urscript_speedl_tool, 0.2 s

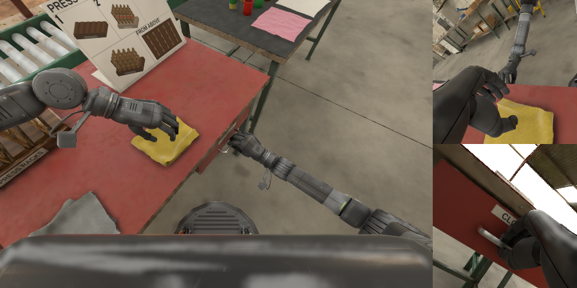R 63 614 317, -65 58 49, -47 -82 33, 0, tips 15 43 123, 21 52 124, 3 51 123, -12 54 121, -28 56 110. L -150 403 229, 17 98 1, -98 17 -5, 39, tips 15 -20 124, 21 -74 125, 4 -74 125, -13 -74 122, -27 -76 109. Base. Head 0 57. Camera 1307, 0 89 46, 100 0 0

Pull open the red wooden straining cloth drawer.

speedl(in_tool([-0.001, -0.016, -0.019, 0.00, 0.00, 0.00]), a=5) # right
rq_move(255) # right
set_thumb([0.000, 0.000, 0.000]) # right
set_index([0.000, 0.000, 0.000]) # right
set_middle([0.000, 0.000, 0.000]) # right
set_ring([0.000, 0.000, 0.000]) # right
set_little([0.000, 0.000, 0.000]) # right
speedl(in_tool([-0.002, 0.002, 0.001, 0.00, 0.00, 0.00]), a=5) # left
rq_move(152) # left
set_thumb([0.000, 0.000, 0.000]) # left
set_index([0.000, 0.000, 0.000]) # left
set_middle([0.000, 0.000, 0.000]) # left
set_ring([0.000, 0.000, 0.000]) # left
set_little([0.000, 0.000, 0.000]) # left
set_base([0.000, 0.000, 0.00])
set_head([0.00, 0.00])
